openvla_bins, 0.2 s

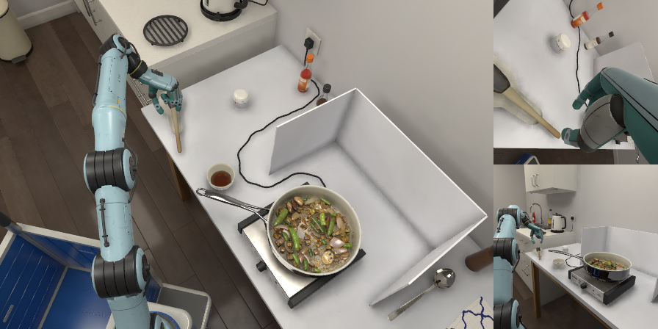R -273 -198 1319, 6 80 59, 97 -18 14, 24, tips 18 26 148, 18 85 149, 8 51 88, -12 48 79, -26 47 71. Camera 1195, 3 -50 -87

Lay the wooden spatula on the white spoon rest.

129 130 118 128 128 128 54 128 128 128 128 128 128 128 128 128 128 128 128 128 128 128
